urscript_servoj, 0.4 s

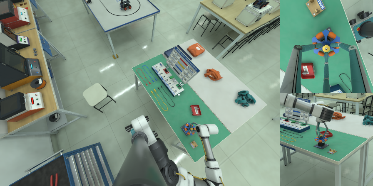R joints 57 51 -77 116 65 -87 -58, 493 -209 107, 0 0 -100, -53 85 0, 34, tips 0 -23 199, 20 12 200, -20 12 200. Torso joints 484. Base. Camera 3 41 1184, 16 33 -93, 89 -46 0
servoj([0.9921, 0.8849, -1.3510, 2.0265, 1.1416, -1.5178, -1.0166])
rq_move(205)
set_thumb([0.000, -0.023, 0.199])
set_index([0.020, 0.012, 0.200])
set_middle([-0.020, 0.012, 0.200])
set_torso([0.484])
set_base([0.000, 0.000, 0.0000])

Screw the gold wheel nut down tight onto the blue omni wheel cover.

servoj([1.0849, 0.8996, -1.4648, 2.0298, 1.1759, -1.4605, -2.0176])
rq_move(206)
set_thumb([0.000, -0.023, 0.200])
set_base([0.000, 0.000, 0.0002])
